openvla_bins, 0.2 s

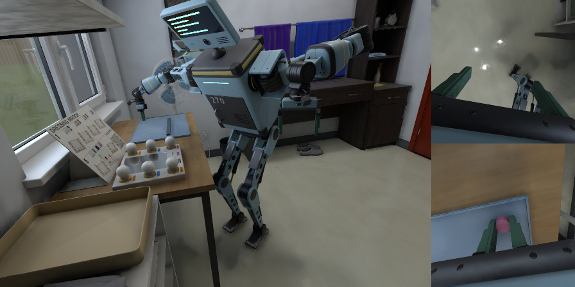R -566 -195 1762, 9 91 41, -19 -38 90, 22. L 301 -45 818, 10 92 39, -94 -4 34, 110. Base. Camera 474, -9 -92 -39

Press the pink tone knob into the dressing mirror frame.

126 112 120 128 128 128 0 128 128 128 128 128 128 255 128 128 128
